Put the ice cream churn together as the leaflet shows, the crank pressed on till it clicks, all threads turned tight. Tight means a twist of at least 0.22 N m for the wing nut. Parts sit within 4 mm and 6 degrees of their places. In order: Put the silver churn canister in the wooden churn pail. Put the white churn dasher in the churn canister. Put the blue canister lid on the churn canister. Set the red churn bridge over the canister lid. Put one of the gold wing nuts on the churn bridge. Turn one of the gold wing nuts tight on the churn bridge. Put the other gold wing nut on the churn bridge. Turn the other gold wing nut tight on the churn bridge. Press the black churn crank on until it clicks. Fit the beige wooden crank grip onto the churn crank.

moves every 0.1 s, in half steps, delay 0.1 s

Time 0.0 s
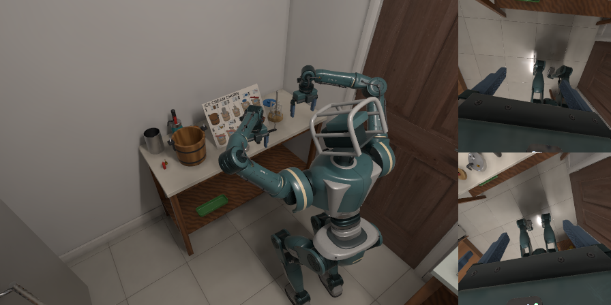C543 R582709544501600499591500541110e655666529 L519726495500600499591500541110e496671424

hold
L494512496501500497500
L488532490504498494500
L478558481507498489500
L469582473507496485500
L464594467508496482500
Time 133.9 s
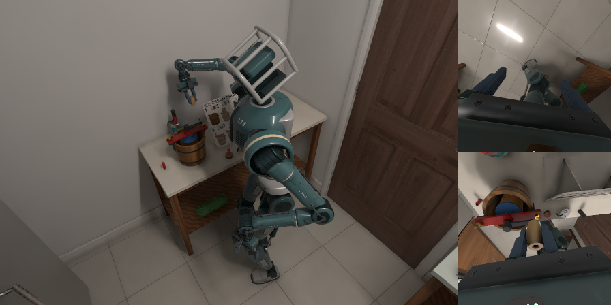C543 R438713586526594478566500575028e496673618 L504800407497600502422496562110e579729409

R537498428499450498500
R528512449499464498500
R515520471499480498500
R507516489
hold
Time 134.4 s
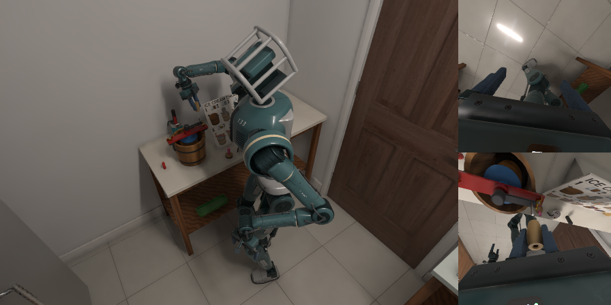C543 R444715574532594486542499591028e492673617 L504800407497600502422496562110e578729409

R500502500498500501500
R498500501
hold
R500502500
R500518500501500502500
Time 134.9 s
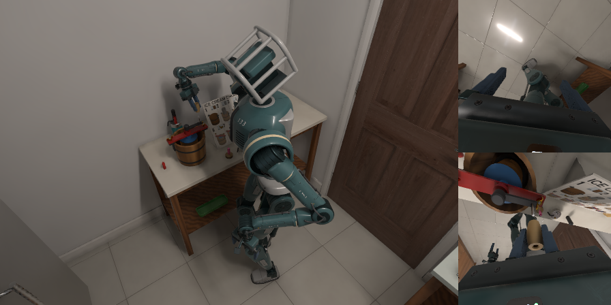C543 R444715574532594485542500591028e493673617 L504800407497600502422496562110e579729409

R503534501501500504500
R500538500
R500534500499500503500
R500532500
R501532502
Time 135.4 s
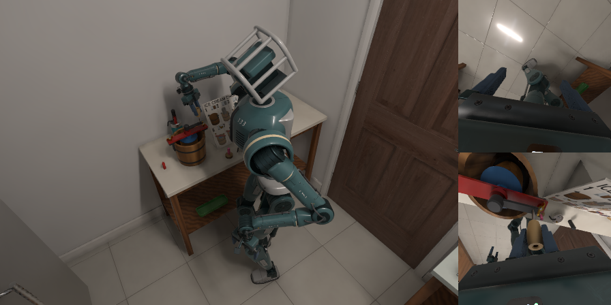C543 R444725574529594485542501591028e495674617 L504800407497600502422496562110e579729409

R498540501
R498546501
R498540501
R500528500500500500518
R500514500
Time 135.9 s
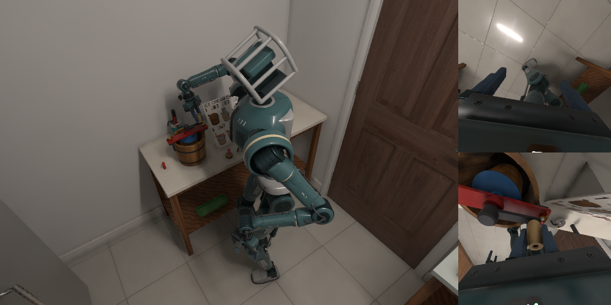C543 R444735574530594485542501591028e494675617 L504800407497600502422496562110e579729409

hold
hold
hold
hold
hold
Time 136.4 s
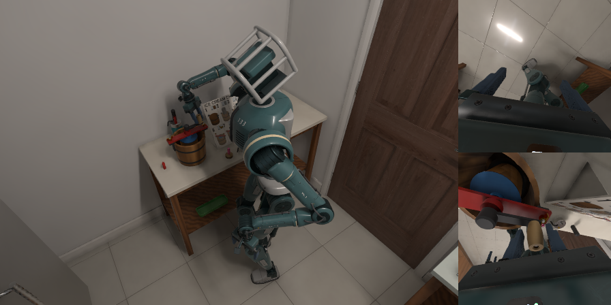C543 R444736574530594485542501591046e494675617 L504800407497600502422496562110e578729409

hold
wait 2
R500474500
R502448499
R517430494
R533420485
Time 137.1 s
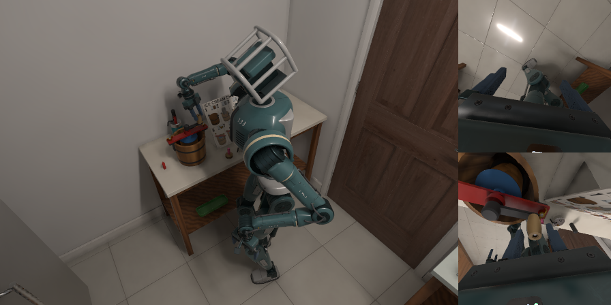C543 R445726573529594485542501591046e495674618 L504800407497600502422496562110e579729409

R551424476
R563436470
R557452474
R542468482
R522484490
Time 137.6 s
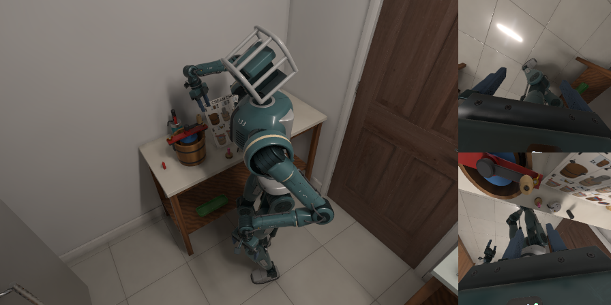C543 R459710567529595486542501591046e503671619 L504800407497600502422496562110e579729409

hold
hold
hold
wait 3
R499500498
hold
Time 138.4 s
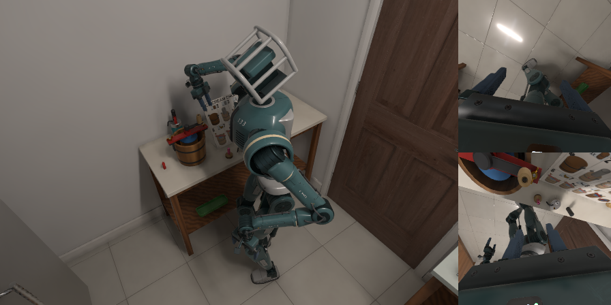C543 R460709566530594485542501591046e503671619 L504800407497600502422496562110e579729409

hold
hold
hold
hold
hold
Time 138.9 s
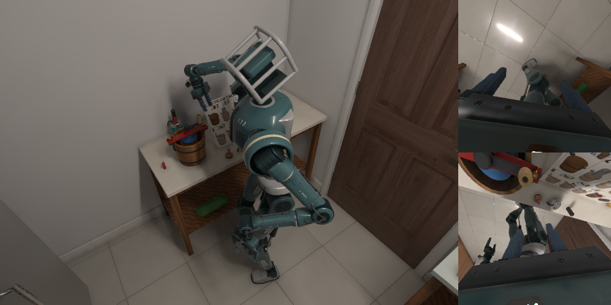C543 R460709566530594485542501591046e503671619 L504800407497600502422496562110e579729409

hold
hold
hold
hold
hold
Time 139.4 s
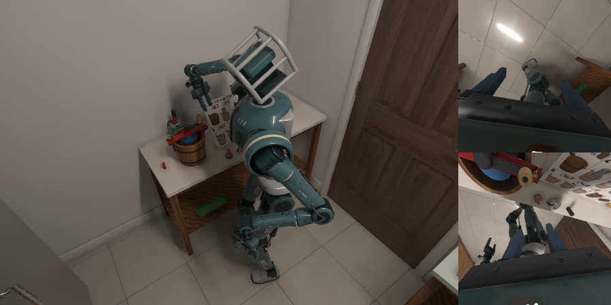C543 R460709566530594485542501591046e503671619 L504800407497600502422496562110e579729409

done
